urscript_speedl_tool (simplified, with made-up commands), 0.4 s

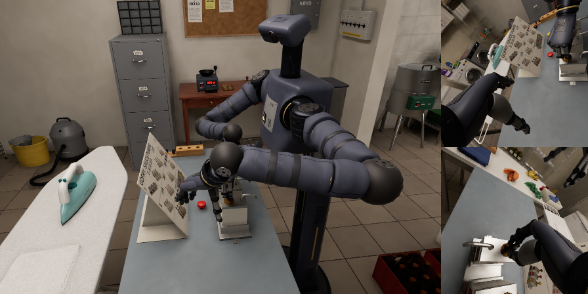R 19 636 858, 0 100 0, -30 0 -95, 7, tips 16 34 124, 24 56 126, 6 57 125, -10 43 56, -22 42 51. L -55 495 610, 0 100 0, 70 0 -71, 96, tips 15 12 123, 21 -106 124, 4 -106 125, -13 -107 122, -28 -104 102. Base. Camera 807, -1 46 89, 100 2 0

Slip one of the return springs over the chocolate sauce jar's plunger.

right: speedl(in_tool([0.000, 0.000, 0.000, 0.00, 0.00, 0.00]), a=5)
right: rq_move(230)
right: set_thumb([-0.001, -0.027, 0.006])
right: set_index([0.003, 0.016, 0.004])
right: set_middle([0.001, 0.013, 0.004])
right: set_ring([0.000, 0.000, 0.000])
right: set_little([0.000, 0.000, 0.000])
left: speedl(in_tool([0.000, 0.000, 0.000, 0.00, 0.00, 0.00]), a=5)
left: rq_move(0)
left: set_thumb([0.000, 0.000, 0.000])
left: set_index([0.000, 0.000, 0.000])
left: set_middle([0.000, 0.000, 0.000])
left: set_ring([0.000, 0.000, 0.000])
left: set_little([0.000, 0.000, 0.000])
set_base([0.000, 0.000, 0.000])
